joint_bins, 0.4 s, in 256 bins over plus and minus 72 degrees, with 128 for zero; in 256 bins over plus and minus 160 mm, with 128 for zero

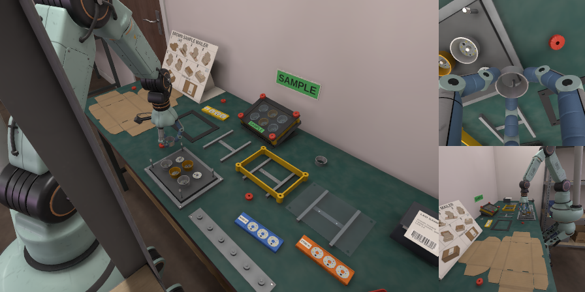R joints -29 21 118 -9 32 0, 352 208 94, 1 1 -100, 81 58 1, 34, tips 0 -25 146, 22 12 146, -22 12 146. Torso joints 227. Base. Camera 26 -494 694, 48 59 -65, 75 -66 -4

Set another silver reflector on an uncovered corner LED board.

139 123 135 132 124 101 34 128 128 128 129 128 129 128 129 128 128 128 128 128
